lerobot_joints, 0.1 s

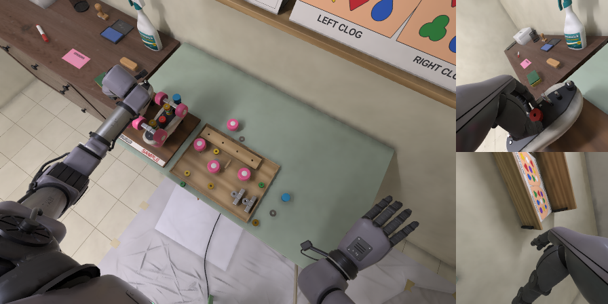R joints -26 0 136 123 21 -151, 443 -256 299, 75 -49 -44, 58 16 80, 96, tips 15 -12 123, 26 105 124, 5 106 125, -16 106 122, -40 102 103. L joints 4 38 83 2 -81 82, 423 623 142, 1 -1 -100, -13 -99 1, 26, tips 14 -24 124, 22 -66 125, 5 -64 125, -12 -43 55, -28 -41 50. Torso joints 602. Base. Head 33 69. Camera 207 30 869, 30 20 -93, 54 -84 0
{"right_j1.pos": -26.4, "right_j2.pos": 0.2, "right_j3.pos": 136.0, "right_j4.pos": 123.2, "right_j5.pos": 20.8, "right_j6.pos": -151.0, "right_grip.pos": 100, "right_thumb_x.pos": 15.0, "right_thumb_y.pos": -12.0, "right_thumb_z.pos": 123.1, "right_index_x.pos": 25.9, "right_index_y.pos": 105.4, "right_index_z.pos": 124.4, "right_middle_x.pos": 5.0, "right_middle_y.pos": 106.2, "right_middle_z.pos": 125.3, "right_ring_x.pos": -16.1, "right_ring_y.pos": 106.2, "right_ring_z.pos": 121.7, "right_little_x.pos": -39.7, "right_little_y.pos": 102.0, "right_little_z.pos": 103.2, "left_j1.pos": 4.0, "left_j2.pos": 37.6, "left_j3.pos": 83.1, "left_j4.pos": 1.6, "left_j5.pos": -81.2, "left_j6.pos": 81.8, "left_grip.pos": 27, "left_thumb_x.pos": 14.3, "left_thumb_y.pos": -24.4, "left_thumb_z.pos": 124.4, "left_index_x.pos": 22.2, "left_index_y.pos": -66.1, "left_index_z.pos": 124.8, "left_middle_x.pos": 5.0, "left_middle_y.pos": -64.4, "left_middle_z.pos": 124.5, "left_ring_x.pos": -11.8, "left_ring_y.pos": -43.2, "left_ring_z.pos": 55.4, "left_little_x.pos": -27.9, "left_little_y.pos": -40.6, "left_little_z.pos": 50.4, "t1.pos": 601.6, "forward.pos": 0.0, "left.pos": 0.0, "turn_left.pos": 0.0, "pan.pos": 32.9, "tilt.pos": 68.8}

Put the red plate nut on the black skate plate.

{"right_j1.pos": -26.7, "right_j2.pos": 0.2, "right_j3.pos": 136.0, "right_j4.pos": 123.2, "right_j5.pos": 20.8, "right_j6.pos": -150.9, "right_grip.pos": 100, "right_thumb_x.pos": 15.0, "right_thumb_y.pos": -11.9, "right_thumb_z.pos": 123.1, "right_index_x.pos": 25.9, "right_index_y.pos": 105.4, "right_index_z.pos": 124.4, "right_middle_x.pos": 5.0, "right_middle_y.pos": 106.2, "right_middle_z.pos": 125.3, "right_ring_x.pos": -16.1, "right_ring_y.pos": 106.2, "right_ring_z.pos": 121.8, "right_little_x.pos": -39.7, "right_little_y.pos": 102.0, "right_little_z.pos": 103.2, "left_j1.pos": 11.0, "left_j2.pos": 33.2, "left_j3.pos": 76.1, "left_j4.pos": -4.3, "left_j5.pos": -89.5, "left_j6.pos": 91.4, "left_grip.pos": 32, "left_thumb_x.pos": 15.7, "left_thumb_y.pos": -22.7, "left_thumb_z.pos": 124.7, "left_index_x.pos": 22.1, "left_index_y.pos": -68.6, "left_index_z.pos": 124.3, "left_middle_x.pos": 5.0, "left_middle_y.pos": -67.8, "left_middle_z.pos": 124.8, "left_ring_x.pos": -11.7, "left_ring_y.pos": -43.2, "left_ring_z.pos": 55.3, "left_little_x.pos": -27.6, "left_little_y.pos": -40.7, "left_little_z.pos": 50.3, "t1.pos": 601.6, "forward.pos": 0.0, "left.pos": 0.0, "turn_left.pos": 0.0, "pan.pos": 32.8, "tilt.pos": 68.8}
